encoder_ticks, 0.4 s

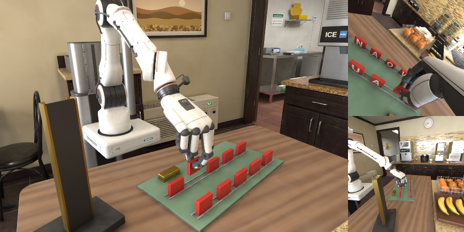R joints 8 8 112 11 29 -34, 652 -27 83, 0 0 -100, 100 9 0, 7, tips 21 52 177, 34 80 178, 9 81 178, -14 57 86, -30 57 78. Torso joints 430. Camera 1095 -450 421, -74 59 -32, 62 78 -2
2134,2139,3321,2176,2374,1657,7,21,52,177,34,80,178,9,81,178,-14,57,86,-30,57,78,430

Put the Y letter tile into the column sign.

2204,2095,3226,2147,2553,1542,0,23,65,173,32,73,176,9,76,176,-14,59,81,-30,58,74,430
